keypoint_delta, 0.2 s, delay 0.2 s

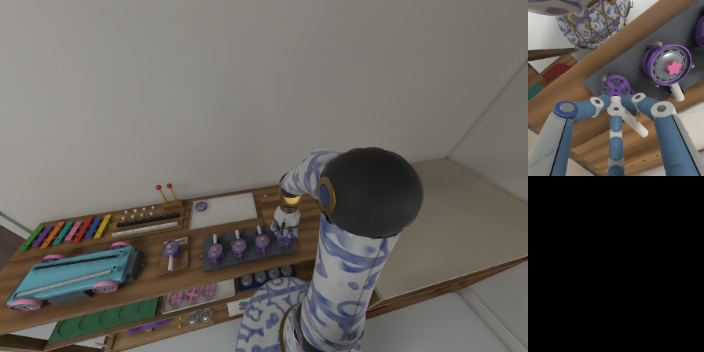R 80 613 369, -1 100 -1, -63 0 78, 19, tips 0 -17 146, 14 8 146, -16 10 146. Base. Camera 1486, 0 66 75, 100 0 0

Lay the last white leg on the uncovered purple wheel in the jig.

R499526500488500509513499490t500508496i489495495m511494495 B500500500
